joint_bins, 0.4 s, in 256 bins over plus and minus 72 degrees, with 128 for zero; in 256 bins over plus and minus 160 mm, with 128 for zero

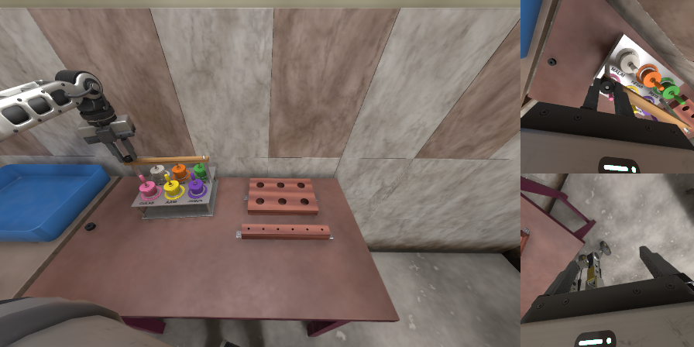R joints 106 101 -94 129 -85 101 -131, 270 -400 1053, 0 0 -100, -34 -94 0, 110. L joints 80 77 -77 73 -93 92 -145, 422 549 1008, 0 0 -100, 64 -77 0, 25. Torso joints 463. Base. Camera 120 23 1341, 70 21 -68, 28 -96 0

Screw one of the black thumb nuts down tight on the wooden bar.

128 128 128 128 128 128 128 255 128 128 128 128 128 128 128 89 128 128 128 128
